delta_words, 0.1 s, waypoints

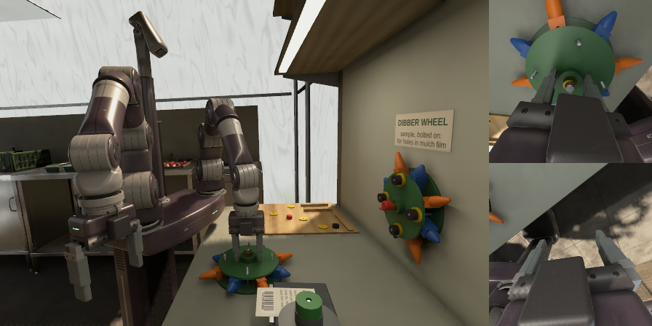R -255 256 408, 0 100 -1, -43 0 -91, 94. L -5 352 626, 0 100 0, -100 0 5, 53. Base. Camera 403, -1 15 99, 100 4 0

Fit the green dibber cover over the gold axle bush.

R right 0 tipaway 0 L down 1 ccw 1 close 2 B500500500
